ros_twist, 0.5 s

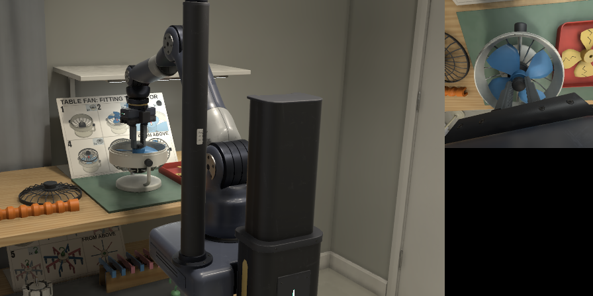R 618 33 993, 0 1 -100, 29 -96 -1, 26. Base. Camera -1064 634 1416, 85 -46 -24, -47 -88 3

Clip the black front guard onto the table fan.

twist: {linear: {x: 0.000, y: -0.002, z: 0.003}, angular: {x: 0.00, y: 0.00, z: 0.00}}
gripper: {position: 0.050}
cmd_vel: {linear: {x: 0.000, y: 0.000}, angular: {z: 0.000}}
